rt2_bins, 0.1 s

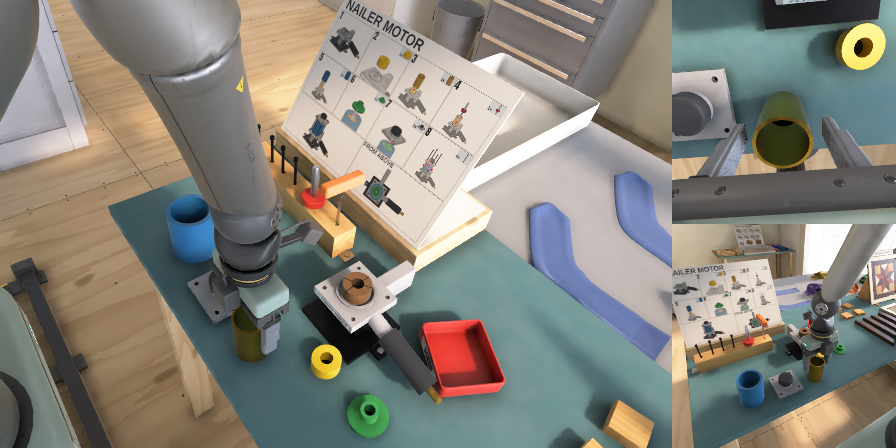R 383 -7 886, -1 0 -100, 0 -100 0, 76. Camera 200 -342 1474, 49 51 -71, 78 -62 9

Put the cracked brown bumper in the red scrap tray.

0 129 128 142 128 128 128 78
